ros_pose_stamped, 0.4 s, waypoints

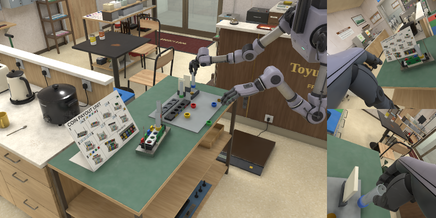R 600 -524 142, 0 0 -100, 46 -89 0, 20, tips 15 29 124, 22 64 126, 5 64 125, -11 40 62, -27 38 56. L 470 294 367, 34 -3 -94, -94 -3 -33, 96, tips 15 12 123, 26 -105 124, 5 -106 125, -16 -106 122, -40 -102 103. Base. Camera 782 1517 1116, 2 -84 -53, -100 -1 -3
right_pose: {position: {x: 0.5999, y: -0.5239, z: 0.1423}, orientation: {x: -0.972, y: -0.234, z: 0.002, w: 0.000}}
right_gripper: {position: 0.0202}
right_thumb: {thumb_x: 0.0152, thumb_y: 0.0286, thumb_z: 0.1243}
right_index: {index_x: 0.0219, index_y: 0.0639, index_z: 0.1260}
right_middle: {middle_x: 0.0050, middle_y: 0.0636, middle_z: 0.1251}
right_ring: {ring_x: -0.0114, ring_y: 0.0399, ring_z: 0.0617}
right_little: {little_x: -0.0271, little_y: 0.0377, little_z: 0.0561}
left_pose: {position: {x: 0.4704, y: 0.2936, z: 0.3670}, orientation: {x: -0.704, y: 0.690, z: -0.134, w: 0.107}}
left_gripper: {position: 0.0960}
left_thumb: {thumb_x: 0.0150, thumb_y: 0.0120, thumb_z: 0.1231}
left_index: {index_x: 0.0259, index_y: -0.1054, index_z: 0.1244}
left_middle: {middle_x: 0.0050, middle_y: -0.1062, middle_z: 0.1253}
left_ring: {ring_x: -0.0161, ring_y: -0.1063, ring_z: 0.1217}
left_little: {little_x: -0.0397, little_y: -0.1020, little_z: 0.1032}
base: {forward: 0.0000, left: 0.0000, turn_left: 0.000}

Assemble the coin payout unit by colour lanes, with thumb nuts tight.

right_pose: {position: {x: 0.6008, y: -0.5240, z: 0.2174}, orientation: {x: -0.972, y: -0.234, z: 0.001, w: 0.000}}
right_gripper: {position: 0.0051}
right_thumb: {thumb_x: 0.0170, thumb_y: 0.0466, thumb_z: 0.1192}
right_index: {index_x: 0.0209, index_y: 0.0518, index_z: 0.1219}
right_middle: {middle_x: 0.0050, middle_y: 0.0567, middle_z: 0.1222}
right_ring: {ring_x: -0.0114, ring_y: 0.0409, ring_z: 0.0572}
right_little: {little_x: -0.0271, little_y: 0.0387, little_z: 0.0530}
left_pose: {position: {x: 0.4704, y: 0.2935, z: 0.3670}, orientation: {x: -0.704, y: 0.690, z: -0.134, w: 0.107}}
base: {forward: 0.0002, left: 0.0002, turn_left: 0.000}
